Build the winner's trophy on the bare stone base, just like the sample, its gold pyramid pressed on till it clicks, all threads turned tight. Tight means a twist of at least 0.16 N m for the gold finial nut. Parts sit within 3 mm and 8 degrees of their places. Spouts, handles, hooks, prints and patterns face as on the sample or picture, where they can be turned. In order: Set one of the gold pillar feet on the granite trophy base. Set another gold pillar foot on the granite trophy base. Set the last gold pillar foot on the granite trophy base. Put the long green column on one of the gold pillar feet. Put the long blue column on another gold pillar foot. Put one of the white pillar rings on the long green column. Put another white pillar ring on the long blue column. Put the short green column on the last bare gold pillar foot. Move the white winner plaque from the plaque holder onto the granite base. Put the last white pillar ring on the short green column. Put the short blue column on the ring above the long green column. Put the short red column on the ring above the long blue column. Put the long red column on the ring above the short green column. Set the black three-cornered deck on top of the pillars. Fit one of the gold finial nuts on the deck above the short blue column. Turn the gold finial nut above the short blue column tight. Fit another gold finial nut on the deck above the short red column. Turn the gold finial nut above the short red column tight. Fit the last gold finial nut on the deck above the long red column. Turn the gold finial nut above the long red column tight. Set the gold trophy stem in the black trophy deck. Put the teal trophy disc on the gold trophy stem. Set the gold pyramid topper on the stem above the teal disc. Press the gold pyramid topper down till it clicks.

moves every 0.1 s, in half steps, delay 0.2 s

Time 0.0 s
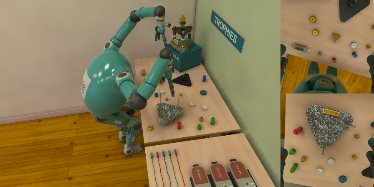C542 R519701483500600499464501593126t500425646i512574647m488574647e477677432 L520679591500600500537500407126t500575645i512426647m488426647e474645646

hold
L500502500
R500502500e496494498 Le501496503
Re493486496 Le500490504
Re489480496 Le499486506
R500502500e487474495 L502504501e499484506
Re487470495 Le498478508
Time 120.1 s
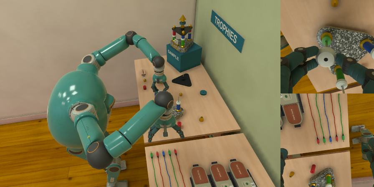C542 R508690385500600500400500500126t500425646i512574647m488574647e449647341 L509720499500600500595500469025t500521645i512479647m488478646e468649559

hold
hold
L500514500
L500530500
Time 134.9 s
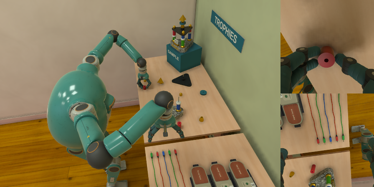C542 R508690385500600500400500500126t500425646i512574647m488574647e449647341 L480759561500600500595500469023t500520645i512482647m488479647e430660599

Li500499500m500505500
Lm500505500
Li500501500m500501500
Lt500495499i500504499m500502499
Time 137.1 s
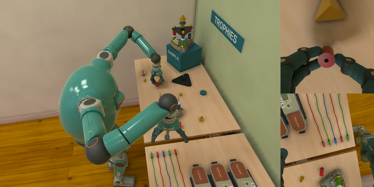C542 R512690380500600500401500516126t500425646i512574647m488574647e447647346 L514751557499600500588500453018t500519645i512483646m488484646e472658604

hold
hold
hold
L502502501
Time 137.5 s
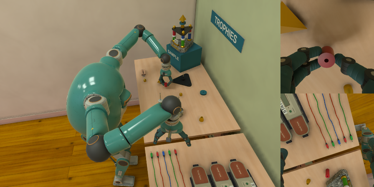C542 R513690378500600500402500520126t500425646i512574647m488574647e446647346 L522751555499600500586501450018t500519645i512483646m488484646e479658604

hold
hold
hold
L501480498
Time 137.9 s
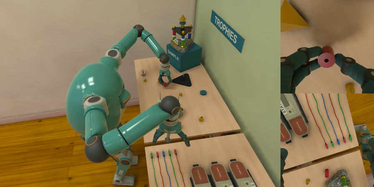C542 R513690378500600500402500520126t500425646i512574647m488574647e446647346 L522751555500600500586500450018t500519645i512483646m488484646e478658604

L501458494
L505440473
L511432451500498500500
L516436429
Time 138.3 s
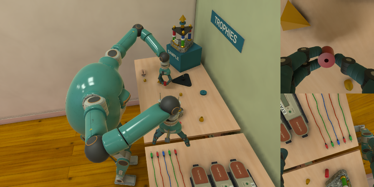C542 R513690378500600500402500520126t500425646i512574647m488574647e446647346 L522745554500600500587500450018t500519645i512483646m488484646e478655604

L518446414
L520452406500498500500e561482447
L521456404e560476440
L520456406
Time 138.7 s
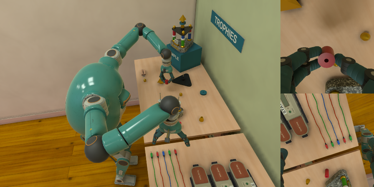C542 R513690377500600500402500520126t500425646i512574647m488574647e446647346 L525732538500600500587500451018t500519645i512483646m488484646e488652595

L520456406
L521456404500498500500
L521458404
L521458404498498499500
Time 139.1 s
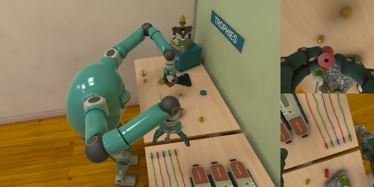C542 R513690378500600500402500520126t500425646i512574647m488574647e446647346 L530722516500600500587500451018t500519645i512483646m488484646e500648580

L519460403
L519466408e529482413
L518474417
L514490437500498500500
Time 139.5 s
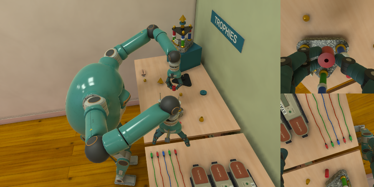C542 R513690378500600500402500520126t500425646i512574647m488574647e446647346 L534713495500600500588500452018t500519645i512483646m488484646e507645561

L509506459
L504506480
hold
hold
